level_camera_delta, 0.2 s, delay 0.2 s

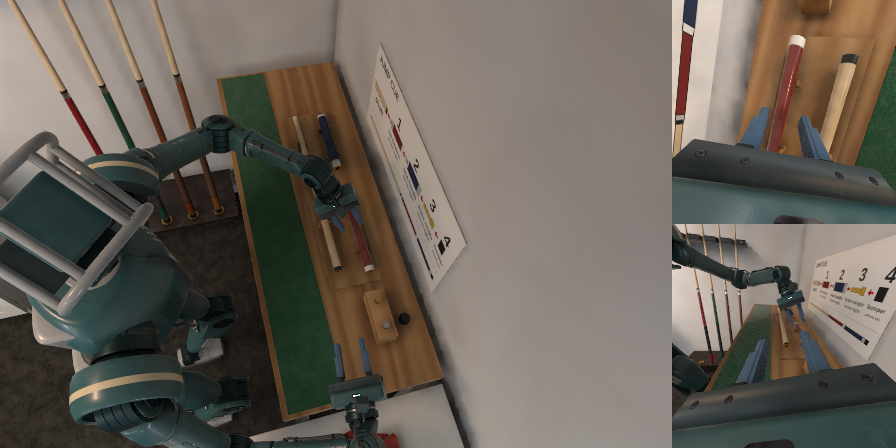R 86 1030 240, -15 3 99, 94 -30 16, 44. L 100 1128 600, 45 87 -19, -88 41 -24, 42. Base. Camera 1217, 5 88 47, 100 -5 0

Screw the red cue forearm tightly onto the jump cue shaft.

R508556534504488496500 L500500500500500500500 B500500500
